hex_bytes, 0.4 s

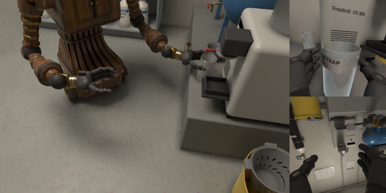R -145 691 776, 100 0 0, 0 0 100, 104, tips 0 -62 145, 23 60 146, 0 60 146, -23 60 147. L 361 765 1034, 90 0 -43, -43 0 -90, 100, tips 0 63 145, 23 -55 147, 0 -55 147, -23 -55 147. Camera 1166, 2 71 70, 100 -2 0

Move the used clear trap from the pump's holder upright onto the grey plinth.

8008008008008008002BB8008008008008008008008008008008008008147FB7CB8008008002CC8007DA802800800800800800800800800800
